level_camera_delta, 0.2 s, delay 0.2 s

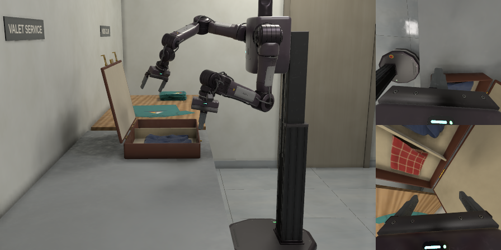R -201 293 2317, -44 87 24, -79 -25 -56, 105. L 54 390 1775, -17 98 5, -98 -17 -1, 0. Base. Camera 571, 0 21 98, 100 0 0

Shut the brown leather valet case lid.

R472451466516477517500 L500500500500500500501 B500500500
